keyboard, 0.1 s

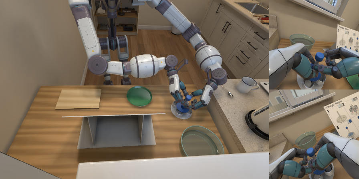R 351 652 492, 66 61 -43, -55 1 -84, 14, tips 21 34 153, 23 83 154, 9 54 93. L 367 681 490, -73 69 3, 5 1 100, 13, tips 20 -35 153, 23 -82 155, 9 -54 93. Base. Camera 761, 5 76 65, 100 -6 0

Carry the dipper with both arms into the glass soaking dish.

R> x4 thumb 0 1 0 index 0 -1 0 L> index 0 1 0
